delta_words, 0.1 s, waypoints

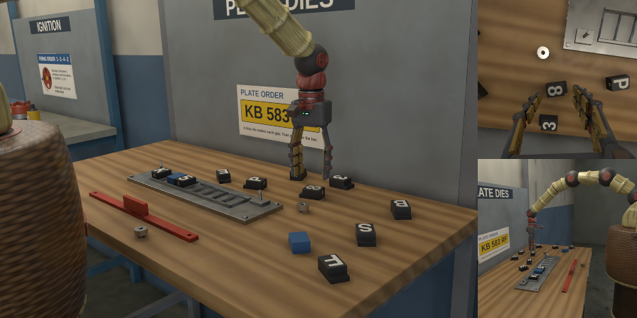R 165 366 1167, -2 100 0, -79 -1 61, 70. Base. Camera 440, -2 27 96, 100 6 0

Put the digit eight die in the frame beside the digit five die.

R right 5 down 8 near 1 ccw 3 B500500500
